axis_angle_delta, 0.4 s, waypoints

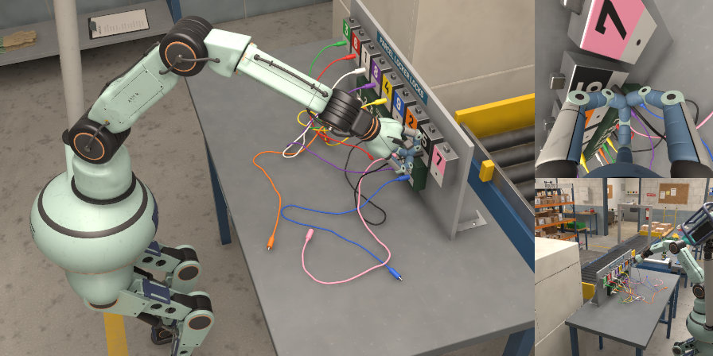R 653 -308 1037, 71 -4 -70, -70 4 -71, 1, tips 0 -4 129, 8 7 133, -9 7 132. Base. Camera 72 -1322 2088, 16 70 -70, 96 -27 -6

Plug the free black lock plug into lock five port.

position: -0.1 0.1 -0.1; rotation: 0.28 0.64 -0.71 0.7; gripper: 0.1; thumb: 0.0 -0.9 0.3; index: 0.2 0.0 -0.2; middle: -0.1 -0.1 -0.1
base: 0.0 0.0 0.1
